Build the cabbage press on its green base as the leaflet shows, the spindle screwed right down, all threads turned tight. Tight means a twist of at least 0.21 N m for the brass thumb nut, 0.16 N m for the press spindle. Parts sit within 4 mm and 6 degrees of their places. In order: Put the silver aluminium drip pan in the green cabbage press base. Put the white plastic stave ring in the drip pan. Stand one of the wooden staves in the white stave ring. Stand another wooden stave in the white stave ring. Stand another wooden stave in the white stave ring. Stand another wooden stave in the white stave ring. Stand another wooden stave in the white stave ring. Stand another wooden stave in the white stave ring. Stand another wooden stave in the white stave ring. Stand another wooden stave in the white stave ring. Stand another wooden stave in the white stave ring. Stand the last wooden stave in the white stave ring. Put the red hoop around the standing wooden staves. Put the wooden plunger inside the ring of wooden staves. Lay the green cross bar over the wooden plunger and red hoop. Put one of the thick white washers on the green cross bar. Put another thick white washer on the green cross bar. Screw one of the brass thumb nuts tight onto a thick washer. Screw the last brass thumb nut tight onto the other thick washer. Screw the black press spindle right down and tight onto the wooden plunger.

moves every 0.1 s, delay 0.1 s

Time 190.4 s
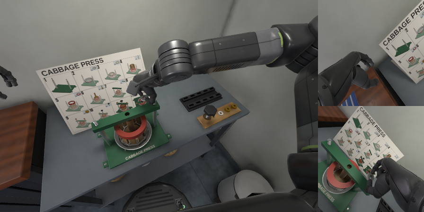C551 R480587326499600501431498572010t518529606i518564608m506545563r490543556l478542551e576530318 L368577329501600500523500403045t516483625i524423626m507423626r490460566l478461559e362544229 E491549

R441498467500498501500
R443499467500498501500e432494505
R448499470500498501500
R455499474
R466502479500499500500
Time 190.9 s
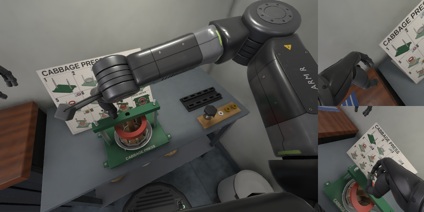C551 R453588311499600501429499570011t518529606i518564608m506545563r490543556l478542551e546529321 L369578330501600500523500403045t516483625i524423626m507423626r490460566l478461559e362544230 E491549

R477506486
R488507492
R496504497500499501500
hold
hold
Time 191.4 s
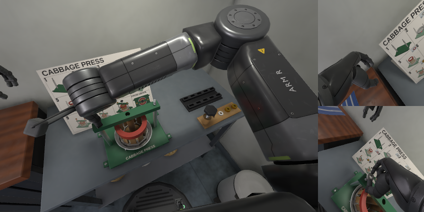C551 R446590308499600501428498570011t518529606i518564608m506545563r490543556l478542551e538530320 L369578330500600500523500403045t516483625i524423626m507423626r490460566l478461559e362544230 E491549

R501499499
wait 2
R502503499501500498500
R502507499501500496500
R502510499
R502511499
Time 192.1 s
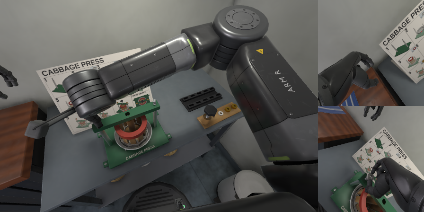C551 R446592307502600501428500569010t518529606i518564608m506545563r490543556l478542551e536531320 L369578330501600500523500403045t516483625i524423626m507423626r490460566l478461559e362544230 E491549

R501513499e495505500
R501513499
R501508500
R501502499500500500500t498502499i501494497
hold
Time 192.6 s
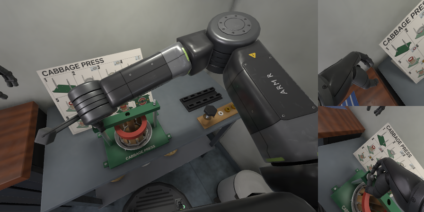C551 R446598307502600502428500569010t518529606i518564608m506545563r490543556l478542551e535533321 L369578330501600500523500403045t516483625i524423626m507423626r490460566l478461559e362544230 E491549

R501499499
hold
hold
hold
R502499500
hold
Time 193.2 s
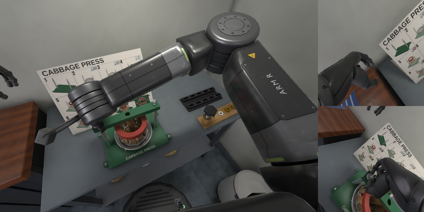C551 R446598307502600501428501570011t517529607i518564608m506545563r490543556l478542551e535533321 L369578330501600500523500403045t516483625i524423626m507423626r490460566l478461559e362544230 E491549

R502499499
R502499499
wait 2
Rt500501499i501497498
Rt501500500i500499500
Rt500499500i500501500
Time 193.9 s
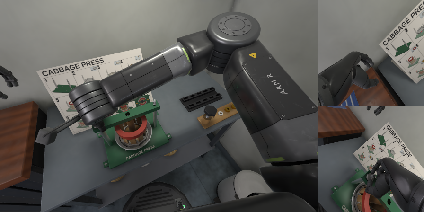C551 R446598307502600501428501570011t517529607i518564608m506545563r490543556l478542551e536533321 L369578330501600500523500403045t516483625i524423626m507423626r490460566l478461559e362544230 E491549

Rt499498500i499502500
Rt499497500i500503500
Rt500496500i500503500
Rt500493501i499508499m500499504r500498504l500499503
Rt500495500i499506499m500498507
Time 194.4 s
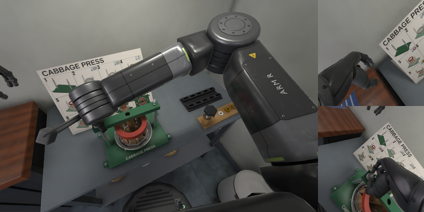C551 R446598308502600501428501570016t516525607i518567608m506545563r490543556l478542551e536533321 L369578330501600500523500403045t516483625i524423626m507423626r490460566l478461559e362544230 E491549

Rm500498507r500498507l501498506
Rm500499507l501499504
R501494499
R501486499r500500502l500500502
R506479504m500501502r500500502
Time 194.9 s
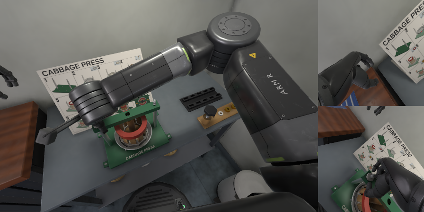C551 R446597307502600501428501570022t516521607i517573607m506543573r490541563l479540557e536532320 L369578330501600500523500403045t516483625i524423626m507423626r490460566l478461559e362544230 E491549

R515477511r500500502l500500502
R529481522500499500500m500500501r500500502
R542489531e549496504
R550495539500499501500e559500502
R554497542500498501500e563503498
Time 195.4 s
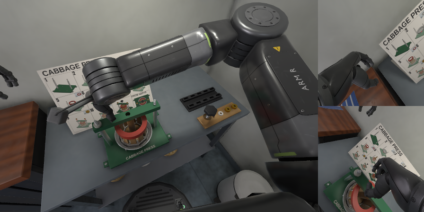C551 R458589317502600502427500569022t516521607i517573607m506543575r490541566l478539559e555529322 L369578330501600500523500403045t516483625i524423626m507423626r490460566l478461559e363544230 E491549

R555497542
R556497542500498500500
R556498541
R558498539500498500500
R560498535e553507478
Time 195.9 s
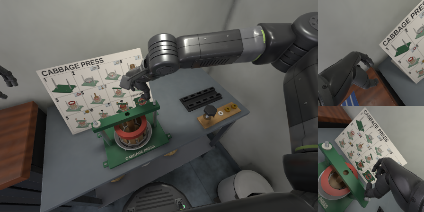C551 R485588338501600502425500567022t516521607i517573607m506543574r490541566l478539559e585534316 L369578330501600500523500403045t516483625i524423626m507423626r490460566l478461559e362544229 E491549

R564498530500498500500e551507474
R566498524500498500500e548508471
R568499519e547512468
R569498513500498500500e544511464
R570498507e542511461
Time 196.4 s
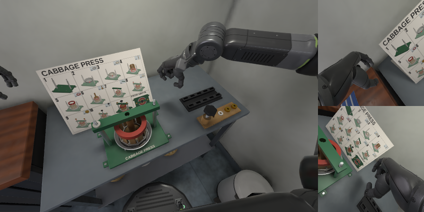C551 R516587352501600501424500564022t516521607i517573607m506543574r490541566l478539559e609539302 L368578330501600500523500403045t516483625i524423626m507423626r490460566l478461559e362544229 E491549

R570499502500498500500e539512459
R571499498500498500500e536513457
R570501495500498500500e531513456
R570505494500498500500e527512456
R566514495500498500500e521511460
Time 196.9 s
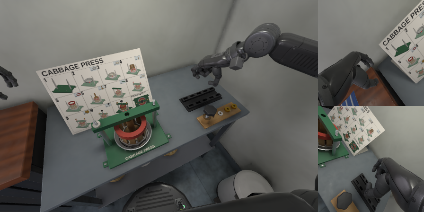C551 R550588352500600502421499562022t516521607i517573607m506543574r490541566l478539559e626545280 L368578330501600500523500403045t516483625i524423626m507423626r490460566l478461559e362544229 E491549

R562525496499498500500
R554539496499497500500
R543551497
R529560498500498500500
R516563499500498500500
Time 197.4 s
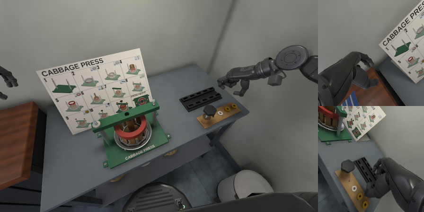C551 R577605351499600501419499559022t516521607i517573607m506543574r490541566l478539559e631550269 L368578330500600500523500403045t516483625i524423626m507423626r490460566l478461559e361544230 E491549

R507560500500498500500
R502552500
R500542500501499500500
R500531500
R500520500
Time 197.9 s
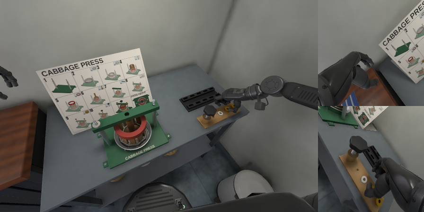C551 R580631350499600501418498557022t516521607i517573607m506543574r490541566l478539559e629554273 L368578330500600500523500403045t516483625i524423626m507423626r490460566l478461559e361544229 E491549

R500509499500500500500
hold
hold
hold
hold
hold
